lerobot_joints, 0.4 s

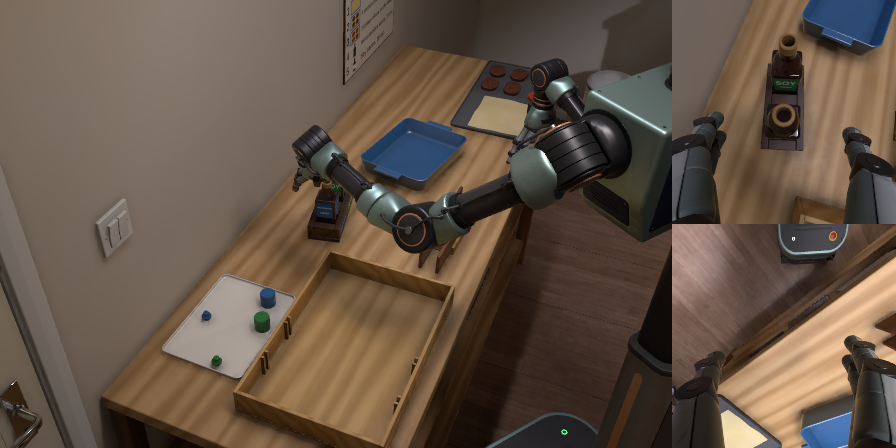R joints 26 -7 90 -7 -115 -90, 535 -195 121, 0 0 -100, 0 100 0, 126, tips 0 -75 146, 12 74 147, -12 74 147. L joints 34 29 67 50 -83 37, 652 389 153, 40 -35 -85, -67 -74 -1, 126, tips 0 75 146, 12 -74 147, -12 -73 147. Torso joints 832. Base. Camera -628 1127 1229, 67 -40 -63, -51 -86 0
{"right_j1.pos": 25.6, "right_j2.pos": -6.9, "right_j3.pos": 89.9, "right_j4.pos": -6.9, "right_j5.pos": -115.5, "right_j6.pos": -90.0, "right_grip.pos": 100, "right_thumb_x.pos": 0.0, "right_thumb_y.pos": -74.9, "right_thumb_z.pos": 145.6, "right_index_x.pos": 11.5, "right_index_y.pos": 73.6, "right_index_z.pos": 146.7, "right_middle_x.pos": -11.5, "right_middle_y.pos": 73.6, "right_middle_z.pos": 146.7, "left_j1.pos": 34.3, "left_j2.pos": 29.5, "left_j3.pos": 66.6, "left_j4.pos": 50.1, "left_j5.pos": -83.4, "left_j6.pos": 37.3, "left_grip.pos": 100, "left_thumb_x.pos": 0.0, "left_thumb_y.pos": 75.1, "left_thumb_z.pos": 145.7, "left_index_x.pos": 11.5, "left_index_y.pos": -73.5, "left_index_z.pos": 147.0, "left_middle_x.pos": -11.5, "left_middle_y.pos": -73.5, "left_middle_z.pos": 146.9, "t1.pos": 831.6, "forward.pos": 0.0, "left.pos": 0.0, "turn_left.pos": 0.0}

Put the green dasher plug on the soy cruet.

{"right_j1.pos": 25.2, "right_j2.pos": -7.3, "right_j3.pos": 90.9, "right_j4.pos": -7.5, "right_j5.pos": -115.8, "right_j6.pos": -90.2, "right_grip.pos": 100, "right_thumb_x.pos": 0.0, "right_thumb_y.pos": -74.9, "right_thumb_z.pos": 145.6, "right_index_x.pos": 11.5, "right_index_y.pos": 73.6, "right_index_z.pos": 146.8, "right_middle_x.pos": -11.5, "right_middle_y.pos": 73.6, "right_middle_z.pos": 146.8, "left_j1.pos": 33.7, "left_j2.pos": 30.0, "left_j3.pos": 67.4, "left_j4.pos": 50.8, "left_j5.pos": -83.4, "left_j6.pos": 37.6, "left_grip.pos": 100, "left_thumb_x.pos": 0.0, "left_thumb_y.pos": 75.7, "left_thumb_z.pos": 145.4, "left_index_x.pos": 11.5, "left_index_y.pos": -73.7, "left_index_z.pos": 146.8, "left_middle_x.pos": -11.5, "left_middle_y.pos": -73.7, "left_middle_z.pos": 146.7, "t1.pos": 831.6, "forward.pos": -9.4, "left.pos": 10.7, "turn_left.pos": -0.6}
